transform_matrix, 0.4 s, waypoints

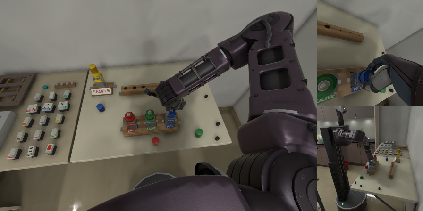R 386 -170 138, -12 17 -98, 56 -80 -21, 30, tips 12 17 104, 20 59 105, 5 61 105, -9 36 47, -18 35 43. Base. Head -19 58. Camera 117 -25 655, 51 -17 -84, -32 -95 0
matrix: 0.817 0.563 -0.121 0.386 0.576 -0.799 0.171 -0.170 0.000 -0.210 -0.978 0.138; gripper: 0.030; thumb: 0.012 0.017 0.104; index: 0.020 0.059 0.105; middle: 0.005 0.061 0.105; ring: -0.009 0.036 0.047; little: -0.018 0.035 0.043
base: 0.000 0.000 0.000
head: -0.325 1.004

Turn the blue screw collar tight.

matrix: 0.497 0.848 -0.182 0.386 0.868 -0.486 0.105 -0.169 0.000 -0.210 -0.978 0.139; gripper: 0.041; thumb: 0.012 0.011 0.105; index: 0.020 0.067 0.106; middle: 0.005 0.068 0.106
head: -0.323 1.005
